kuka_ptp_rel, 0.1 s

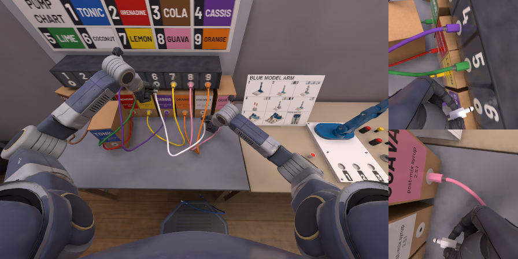R joints 34 46 -77 88 36 -70 162, 571 -56 873, 55 69 -47, -2 -56 -83, 5, tips 14 33 124, 16 60 125, 7 45 63, -10 42 56, -22 41 51. L joints 45 73 -72 90 55 -81 152, 622 190 1037, 60 -59 -54, -6 -71 71, 5, tips 17 -33 124, 16 -60 125, 7 -46 62, -10 -43 55, -22 -42 50. Torso joints 599. Base. Head 0 55. Camera 107 1 1450, 57 0 -82, 0 -100 0

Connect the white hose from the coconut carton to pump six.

R: PTP_REL {A1 -1.56, A2 -0.69, A3 2.04, A4 -2.24, A5 -0.58, A6 0.66, A7 -1.36}
R: GRIP(0.0)
L: GRIP(0.0)
